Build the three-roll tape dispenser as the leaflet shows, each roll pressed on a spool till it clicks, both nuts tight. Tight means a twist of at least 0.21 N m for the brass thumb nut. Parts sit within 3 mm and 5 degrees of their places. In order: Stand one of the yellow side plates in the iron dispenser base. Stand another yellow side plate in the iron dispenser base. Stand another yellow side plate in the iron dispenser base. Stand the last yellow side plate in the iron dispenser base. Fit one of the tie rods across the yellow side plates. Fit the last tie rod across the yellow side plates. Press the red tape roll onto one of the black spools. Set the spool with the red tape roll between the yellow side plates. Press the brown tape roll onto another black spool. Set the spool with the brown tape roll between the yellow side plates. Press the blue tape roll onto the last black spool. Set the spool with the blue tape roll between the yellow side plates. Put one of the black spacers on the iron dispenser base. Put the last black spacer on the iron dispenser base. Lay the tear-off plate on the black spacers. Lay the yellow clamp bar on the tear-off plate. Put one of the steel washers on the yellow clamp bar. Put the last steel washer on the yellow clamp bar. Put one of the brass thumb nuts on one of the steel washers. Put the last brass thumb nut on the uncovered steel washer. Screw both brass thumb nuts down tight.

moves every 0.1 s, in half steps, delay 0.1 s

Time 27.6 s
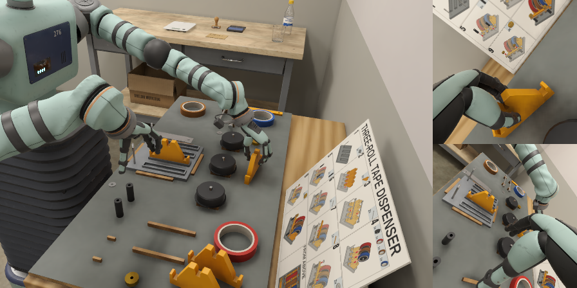C533 R465612399500600500554500584081t513490603i518589604m503590605e388584355 L537643449500600500408500539020t513477605i520444606m506444606e459587505

Lt500494500i500506500m500506500
Lt500494500i500506500m500506500
Lt500497499i500503500m500502499
Lt501493498i500503499m499504498
Lt501488496i499504498m499505497
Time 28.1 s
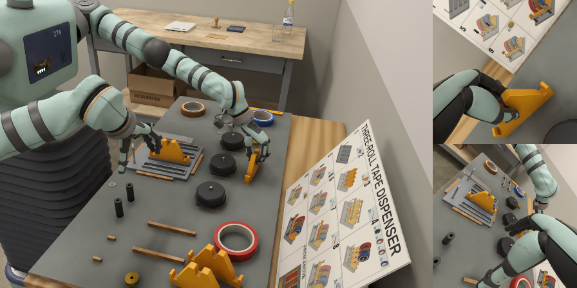C533 R465612399500600500554500584081t513490603i518589604m503590605e388584355 L537643449500600500408500539010t513473606i520450606m506450607e459587505

Lt501484494i499506497m499507496
Lt501485495m500507497
Li499507498m500508497
L495486504
L495470504
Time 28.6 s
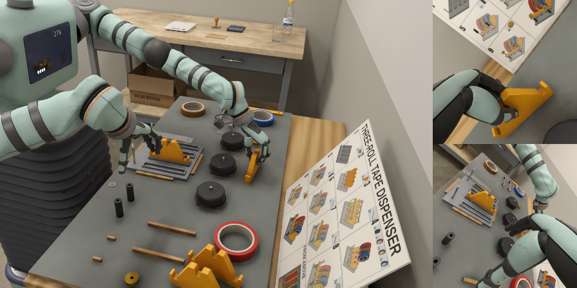C533 R465612399500600500554500584081t513490603i518589604m503590605e388584355 L537643449500600500408500539009t513471605i520449605m506450606e459587505

L487454504500504500500
L473442502501512502500
L459442502502522501500
L446450500502530501500
L441462499503534503500e511504543
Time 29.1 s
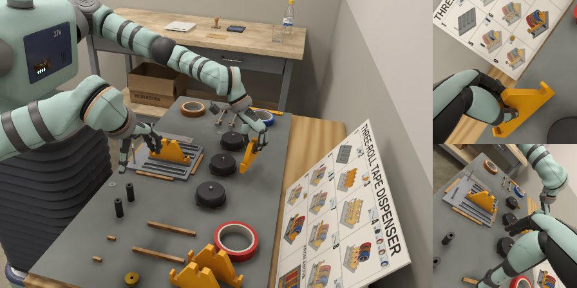C533 R465612399500600500554500584081t513490603i518589604m503590605e388584355 L533632448500600501412500547009t513471605i520450606m506450606e464588516

L441472497504536505500
L438476496503536503500
L438480496505536503500
L440480495505538503500
L440480495505538503500
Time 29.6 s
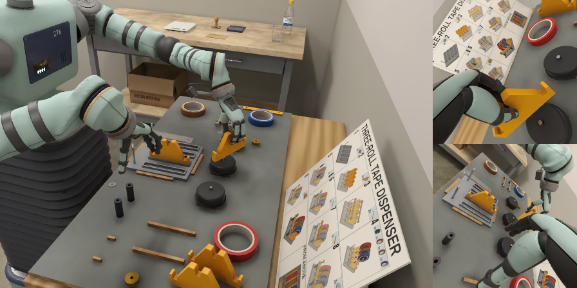C533 R465612399500600500554500584081t513490603i518589604m503590605e388584355 L516625447500600505432496573009t513471605i520450606m506450606e466590527

L439480498505536503500
L439480498503536503500
L440480495502536501500
L440480495504536501500
L438480496504536501500
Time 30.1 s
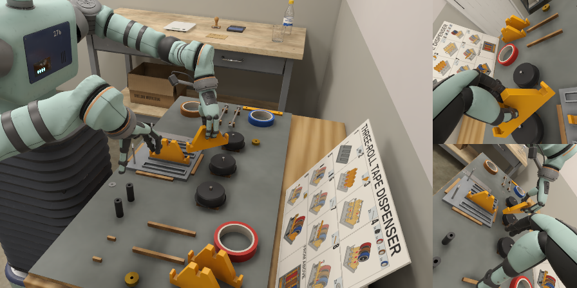C533 R465612399500600500554500584081t513490603i518589604m503590605e388584355 L501620446502600509461493592009t513471605i520450606m506450606e466591530

L438480496504536501500
L440482495504536501500
L440486495504536501500
L438490496504536499500
L438494496504536499500
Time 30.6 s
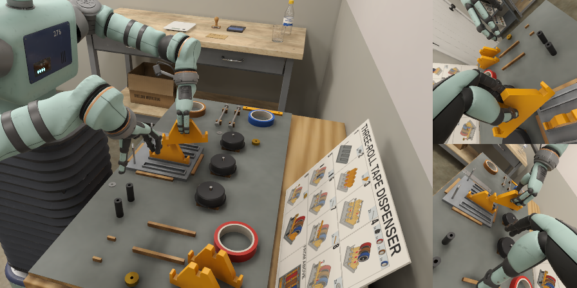C533 R465612399500600500554500584081t513490603i518589604m503590605e388584355 L486617444505599512490489599009t513471605i520450606m506450606e466590530

L443510496504534499500
L447534497502530499500
L462554499502522499500
L482564501
L494560502501504502500
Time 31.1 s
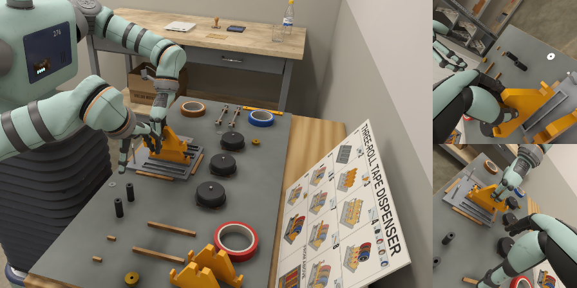C533 R465612399500600500554500584081t513490603i518589604m503590605e388584355 L471624443512599512521485597009t513471605i520450606m506450606e464595529

L498542501
L499524502
hold
hold
hold
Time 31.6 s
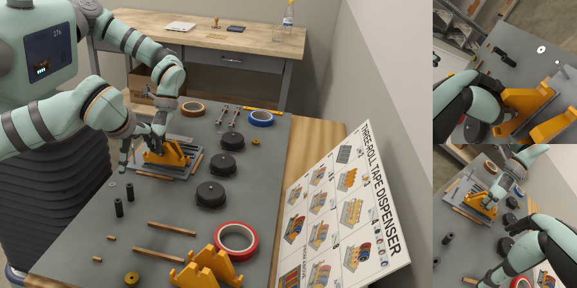C533 R465612399500600500554500584081t513490603i518589604m503590605e388584355 L470635443511599513523485596009t513471605i520450606m506450606e462601529

hold
hold
L502496501
hold
hold
hold
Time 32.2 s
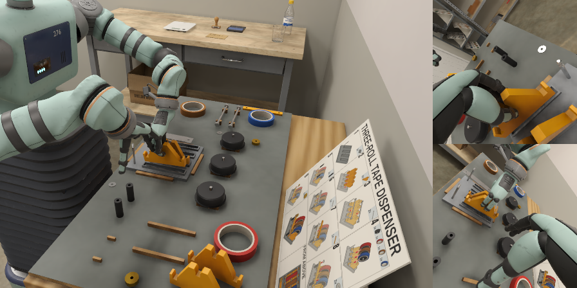C533 R465612399500600500554500584081t513490603i518589604m503590605e388584355 L471634442511599513523485596009t513471605i520450606m506450606e462601529

L499502502495498497500
L499508504493498498500
L499512504t502486495i498508497
L497512503
L496504499499500498500
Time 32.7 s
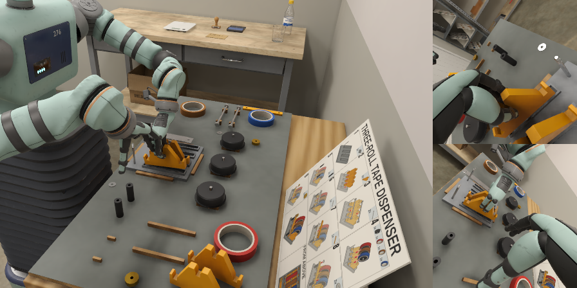C533 R465612399500600500554500584081t513490603i518589604m503590605e388584355 L471637443512599510522488597009t513471605i520450606m506450606e461604531

L493498498
L489498497
L489498497
L494500502494500502500
L498500507491500505500
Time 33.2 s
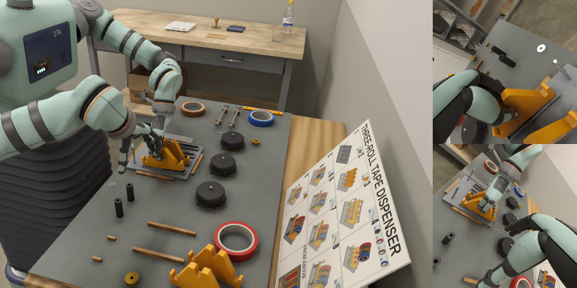C533 R465612399500600500554500584081t513490603i518589604m503590605e388584355 L469638441512599509522488597009t513472605i520450605m506450606e460605530

L501502510489500505500
L502502512489500505500
L501502510492500507500
L502502508492500507500
L502504508492500509500
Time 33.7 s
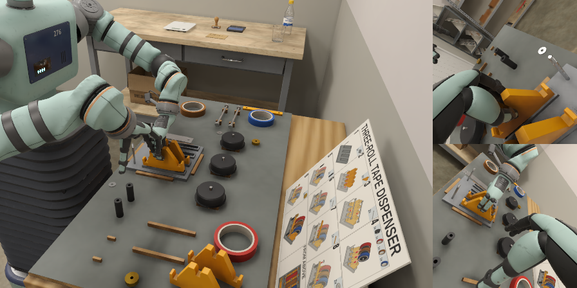C533 R465612399500600500554500584081t513490603i518589604m503590605e388584355 L470639443507600501522497597009t512472605i520450605m506450606e459608535

L502504506494502508500
L504504505498502507500
L501502504500500506500
hold
L499498502
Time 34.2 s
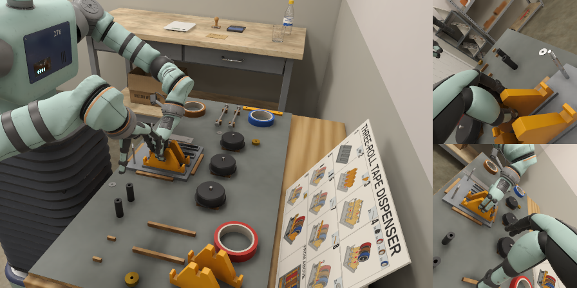C533 R465612399500600500554500584081t513490603i518589604m503590605e388584355 L471640444500600497523503597009t512472605i520450605m506450606e458610536

hold
hold
hold
Ri501500500
Rm501500500
Ri502500500m502500500
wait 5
R512502490497500497500t500505501i500492501m500494500 Lt502493498i500503499m500504498
R527510477495498491500t500511501i500486501m500489500 Lt500501500i500501500m500501500
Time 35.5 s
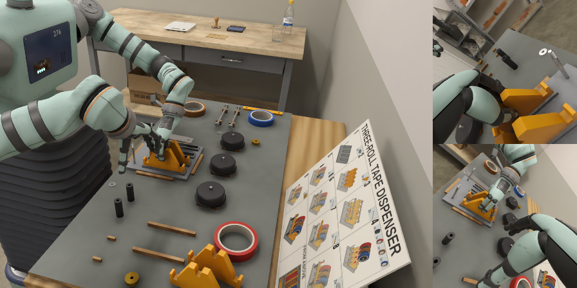C533 R465612398500600500554500584081t513490603i520589604m505590605e388584355 L471640444500600497523503597009t512472605i520450605m506450606e458610536

R543516464492496486500t500511501i500486501m500488500 Li500499500m500499500
R555522452489498483500t500513500i500489500m500488500 Lt500501500i500498500m500498500
R563526446488498481500t500511500i500489500m500488500 Lt500501500i500497500m500497500
R566528443487496479500t500512500i500489500m500488500 Lt500502500i500497500m500497500
R566528441485496479500t500513500i500489500m500488500 Lt500505500i500495500m500495500
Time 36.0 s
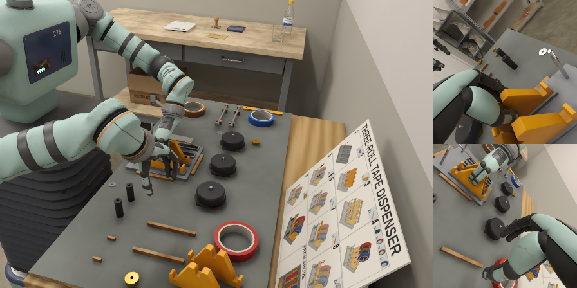C533 R481618385514599492551500586051t513507605i520569606m505572605e393589358 L471641444500600497523503597014t512474605i520448605m506448606e458610536

R568528440485498477500t500511500i500495500m500490500 Lt500504500i500497500
R568526440487498477500t500503500i500496500m500495500
R566528441487498477500t500503500m500497500 L499494502
R564526443485498477500t500502499i500496499m500498499 L499484502t501500500m499500499
R560526449485498479500t501513497i500492498m500493498 L499470502e507492494
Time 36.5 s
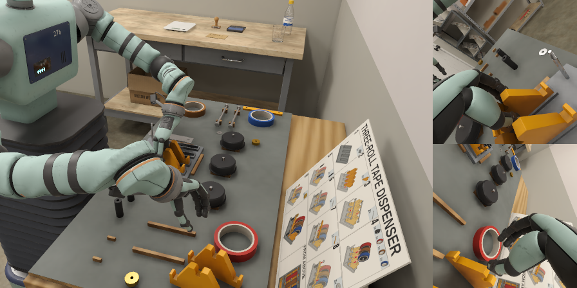C533 R500627368533593482548499587032t513517605i520561606m505561605e404595366 L471640444500600497523503597022t512478605i520444605m506443606e458610536

R542524465489498484500t500502500i500498500m500498500 L499450502
R523524480493500492500t501510498i500496499m500495499 L498438509
R508512491t499495501i500504501m500503501 L503446539500496500500
R500500500 L509462570500492500500
L511474593502490501500
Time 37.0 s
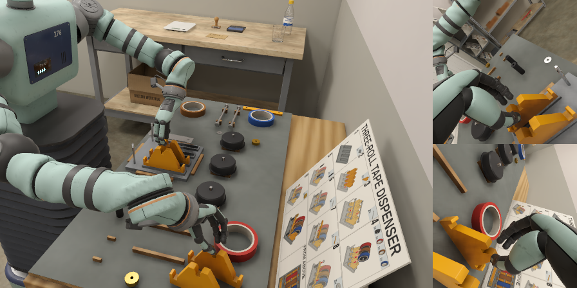C533 R509633360541588478547500588021t513524603i520557605m505557604e413595373 L472628449501600497521503598021t513478605i520444605m505443605e461605539

L513480600502490501500
R499496502499500498500 L515482600501490502500e486494586
R499496502 L515484600502488501500e481492583
L513484600502488501500e477486584
L513484600502490501500e473482583
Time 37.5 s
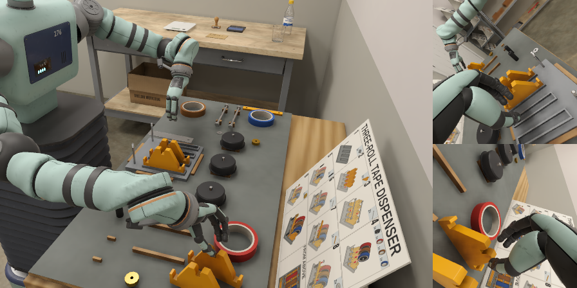C533 R509633360542588477547500588028t512519604i520559605m505560605e413595373 L476623476501600498510502599021t513478605i520444605m505443605e459602563

L513484600502490501500e468478581
L513482600502488501500e465476577
L515482600502488501500e462476574
R496496501 L515484600502490501500
L514484596502490501500
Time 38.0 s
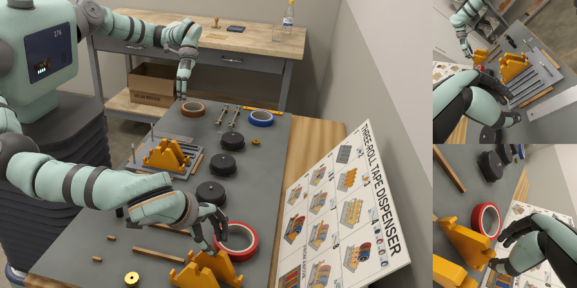C533 R509633360542588477547500588028t512519604i520559605m505560605e413595373 L480618503501600499500501600021t513478605i520444605m505443605e449596585

L512486590502490501500
L509488572502492501500
L507490550500494500500
L504494526
hold
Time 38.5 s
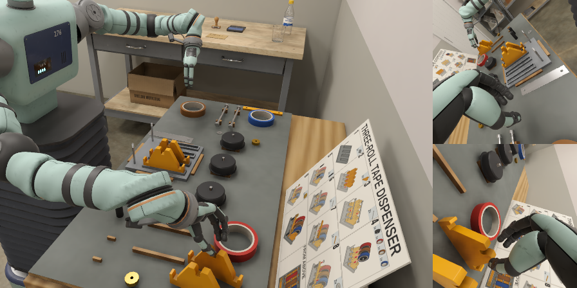C533 R509633360542588477547500588028t512519604i520559605m505560605e413595373 L483616522500600499492501600021t513478605i520444605m505443605e439589599

L498498501
hold
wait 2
R496494501
R496492501
L496498499
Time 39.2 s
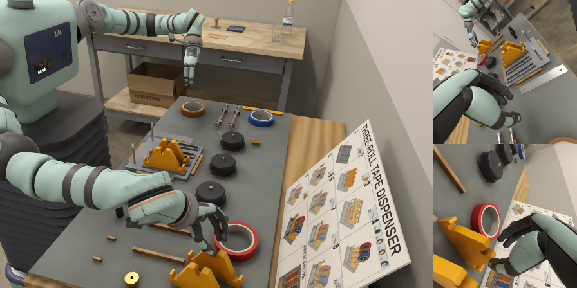C533 R509633360542588477547500588028t512519604i520559605m505560605e413595373 L483616522500600500493500600021t513478605i520444605m505443605e438588600

hold
hold
R496512501
R496530501
R496540501
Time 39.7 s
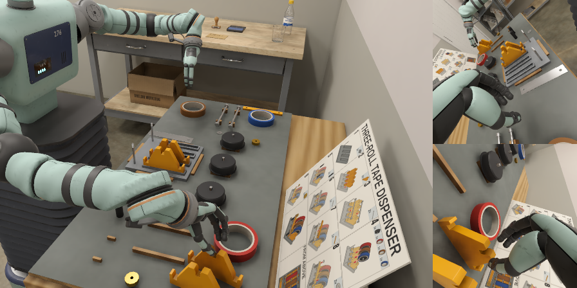C533 R509633360542588477547500588028t512519604i520559605m505560605e413595373 L483616522500600500492500600021t513478605i520444605m505443605e438588600

R496540501
R496532501
R496522501
R496508501
hold
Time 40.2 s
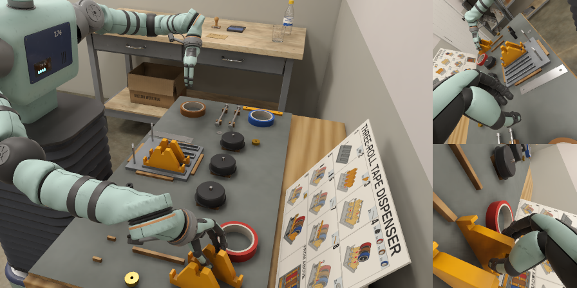C533 R508644360542588477547500588028t512519604i520559605m505560605e414599375 L483616522500600500493500600021t513478605i520444605m505443605e438588600

hold
Rt500505500i500495500m500495500
hold
Ri500495500
Rt500504500i500495500m500495500
Ri500495500m500495500
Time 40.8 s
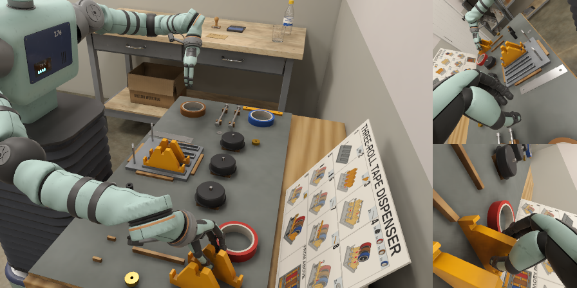C533 R508644360542588477547500588019t512523604i520555605m505555605e414599376 L483616522500600500492500600021t513478605i520444605m505443605e438588600

Rt500503500i500495500
Rt500503500i500494500m500495500
Rt500502500i500496500m500495500
Rt500499500i500500499m500497500
Rt501505499i499497499m500499499
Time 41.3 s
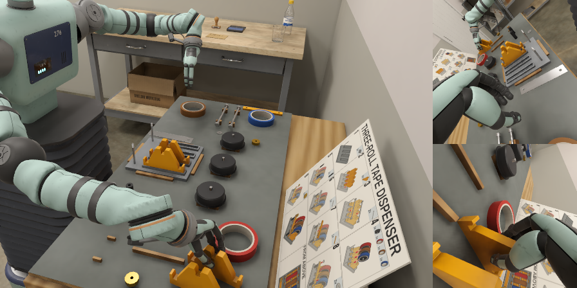C533 R508644360542588477547500588012t513525605i520549606m505549606e414599376 L483616522500600500493500600021t513478605i520444605m505443605e438588600

Rt501511497i499496498m500498498
Rt501514496i499494498m500497498
Rm500496498
Ri499493498m499494498
R496488501
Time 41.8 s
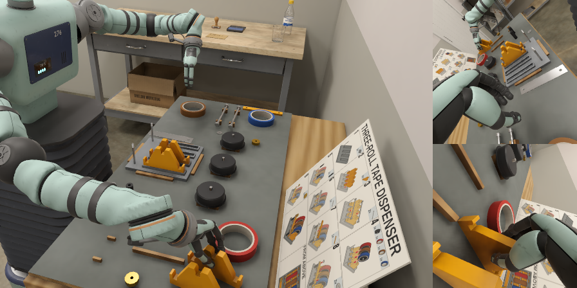C533 R508644360542588477547500588010t513527604i520549605m506549605e414599376 L483616522500600500493500600021t513478605i520444605m505443605e438588600

R498472501
R495458510
R488448531498498501500
R479450556498496499500
R473460577496494499500
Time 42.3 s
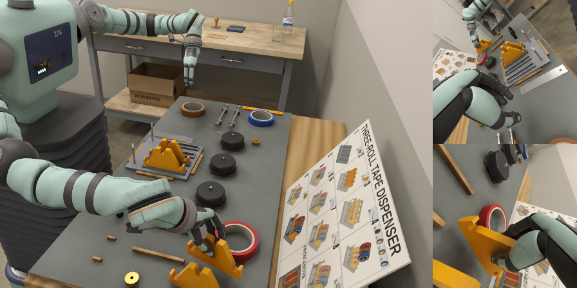C533 R508636363542588477547501588010t513527604i520549606m505549605e411598372 L483616522500600500493500600021t513478605i520444605m505443605e438588600

R469468591496494501500
R468472595498492501500
R470474595498492499500
R470474595498494499500
R468474595498492501500
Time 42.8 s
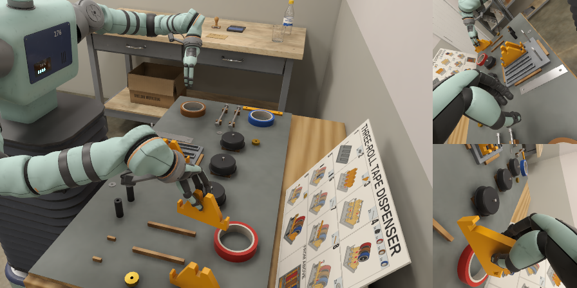C533 R500628387544586475542504591010t513527604i520549606m505549605e402601368 L483616522500600500493500600021t513478605i520444605m505443605e438588600

R469474597496492501500
R471474597496492501500
R470474595498492501500
R470472595498494499500
R470472595496494499500
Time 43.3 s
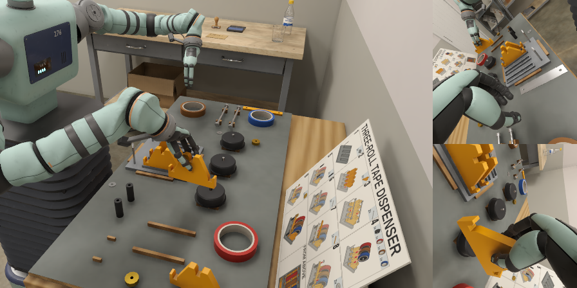C533 R493622411546585475537508593010t513527604i520549606m505549605e404600369 L483616522500600500493500600021t513478605i520444605m505443605e438588600

R470476595496492499500
R468482595498492499500
R468486595498494501500
R468490595496494501500
R468494595496492499500e540506551
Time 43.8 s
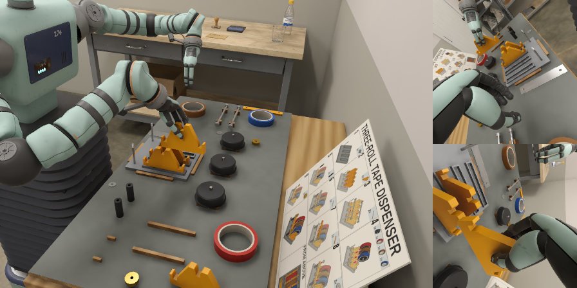C533 R484617440548584474531511594010t513527604i520549606m505549605e414599376 L483616522500600500493500600021t513478605i520444605m505443605e438588600

R468498595498492499500
R471514586498494499500
R475542570498496499500
R482560545498496499500
R491566517
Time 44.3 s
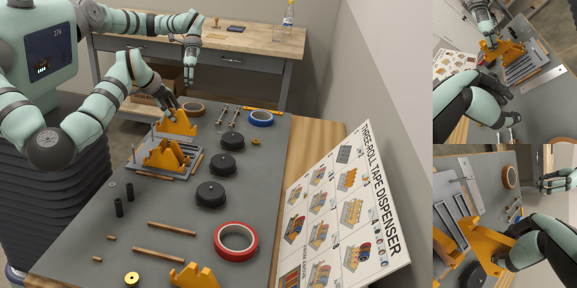C533 R477621464550582473526515595010t513527604i520549606m505549605e423602390 L483616522500600500493500600021t513478605i520444605m505443605e438588600

R494558502
R496540499
R498522499
R498508499
hold
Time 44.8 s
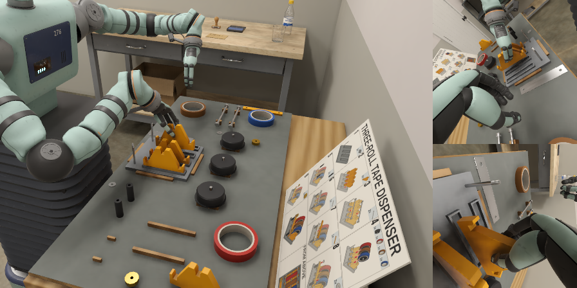C533 R476635466550582473525516596010t513527604i520549606m505549605e419610392 L483616522500600500493500600021t513478605i520444605m505443605e438588600

hold
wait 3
R499496496
hold
hold
hold
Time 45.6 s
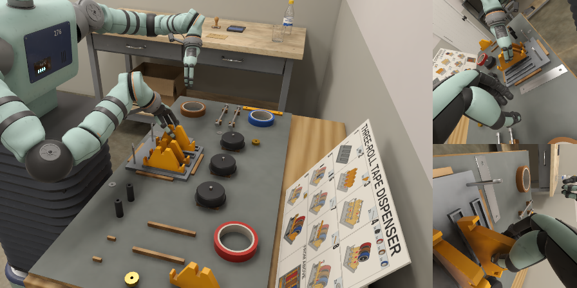C533 R476635466550582474525515596010t513527604i520549606m505549605e419611392 L483616522500600500493500600021t513478605i520444605m505443605e438588600

R497502503
R497508505502498499500
R498510501
R498510499
R497506503
R493502506
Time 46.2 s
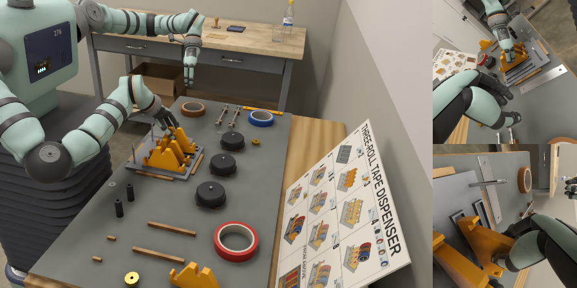C533 R476638467551582475524515596010t513527604i520549606m505549605e418612392 L483616522500600500492500600021t513478605i520444605m505443605e438588600

R492498509
R492498509
R494500502504500499500
R494502493510500499500
R493502490512498498500 L498496499
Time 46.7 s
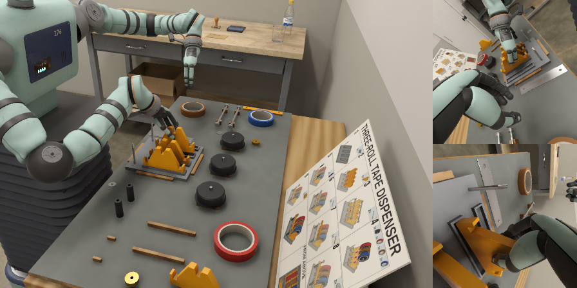C533 R476639469551582475524514596009t511527604i520548606m505549606e418613393 L483616522500600500492500600021t513478605i520444605m505443605e438588600

R493502490513498500500m500494497
R495502491511500501500
R500504492509500503500
R500506492510500505500
R502508491510500505500
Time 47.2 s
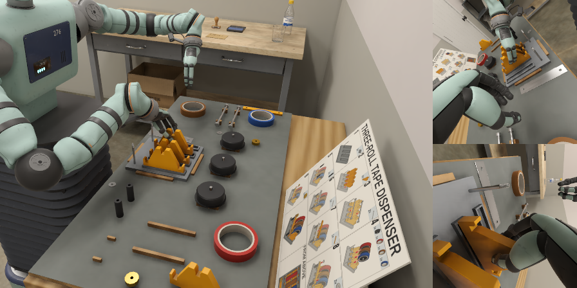C533 R475639467551585485524504597009t511526604i520548605m505548605e413615389 L483616522500600500492500600021t513478605i520444605m505443605e438588600

R504508493506500505500
R504510493502500506500
hold
hold
R503506495500500500500
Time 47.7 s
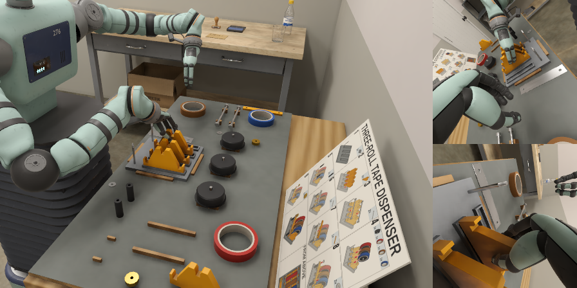C533 R475640466547588489524500597009t511526604i520548605m505548604e413615388 L483616522500600500492500600021t513478605i520444605m505443605e438588600

Rt504512497
R501502496
R501488498498500501500
R504476499493502498500e514492506
R504480501484502496500
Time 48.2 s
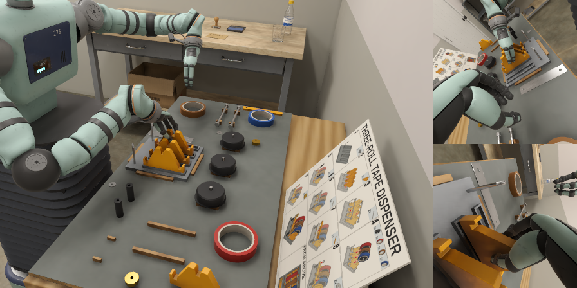C533 R476639466547587488524501597010t513526604i520548606m505548605e413614388 L483616522500600500492500600021t513478605i520444605m505443605e438588600

R502494506475504495500
R502500506475504495500t502513496m500496498
R501498502482502495500
R500498500491502497500
R498498499
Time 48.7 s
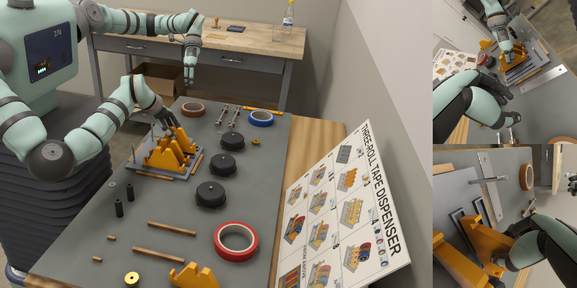C533 R477638467550582471527517595010t513526604i520549606m505548605e419611393 L483616523500600500493500600021t513478605i520444605m505443605e438588600

hold
hold
R494494502498494501500
R492492502496490501500
R494500500496494501500
R496508499
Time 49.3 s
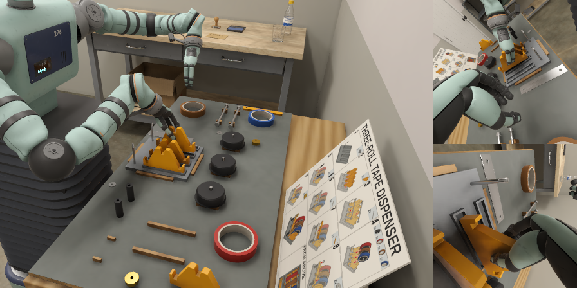C533 R477638467551581471523519595010t513526604i520549606m505548605e420610393 L483616522500600500493500600021t513478605i520444605m505443605e438588600

R497504503
R493500506
R492498509
R492498509
R494500502506498498500
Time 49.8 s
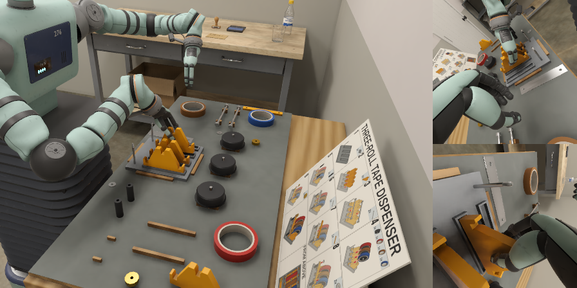C533 R476639468551581471523520595010t513526604i520549606m505548605e420611394 L483616522500600500493500600021t513478605i520444605m505443605e438588600

R494502493510498499500
R495502489512500498500
R497500489512500498500
R497502490511500501500
R500504492509500503500
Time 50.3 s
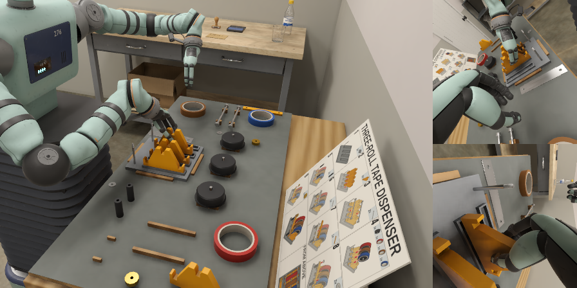C533 R475640467552583478522512597010t513527604i520549606m505549605e416613391 L483616522500600500493500600021t513478605i520444605m505443605e438588600

R502506491510500505500
R502506491508500506500
R503508491506500505500
R506508492501500504500
R505508494499500504500
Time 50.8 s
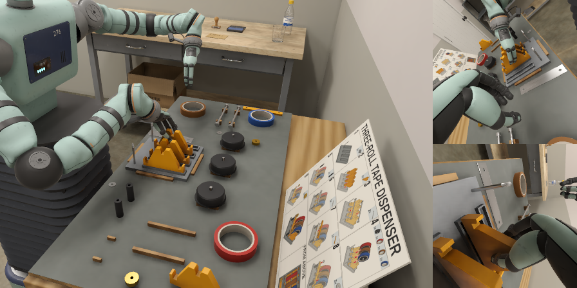C533 R475640467549586485522505597009t512527604i520549606m505548604e414614389 L483616523500600500492500600021t513478605i520444605m505443605e438588600

hold
hold
R501508496500500500500
hold
hold
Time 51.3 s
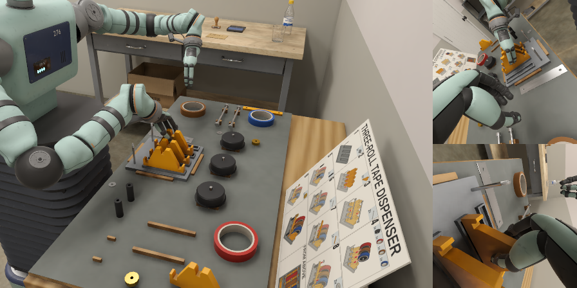C533 R476641466547587485521505598009t513526604i520548606m505548604e415613389 L483616522500600500493500600021t513478605i520444605m505443605e438588600

R501490498496500501500
R503476497494500500500t501513496i499493497m500497499
R504480501484502496500
R501492504475502493500
R499498504477502494500
